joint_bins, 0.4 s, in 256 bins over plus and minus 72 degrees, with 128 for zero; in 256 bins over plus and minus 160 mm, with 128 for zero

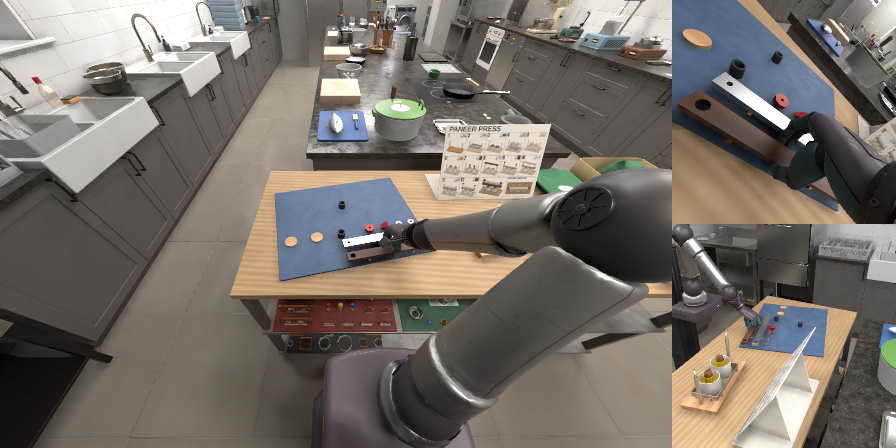R joints 50 24 41 126 41 3 -69, 475 -37 880, 0 0 -100, 98 21 0, 27, tips 15 25 124, 24 67 125, 6 67 125, -10 40 62, -21 40 55. Torso joints 626. Base. Head 0 48. Camera 20 153 1511, 67 0 -74, 0 -100 0

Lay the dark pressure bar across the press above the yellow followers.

123 119 121 127 128 137 133 32 128 128 128 128 128 128 128 128 128 128 128 125 128 128 126 128 128 128 128 128 128
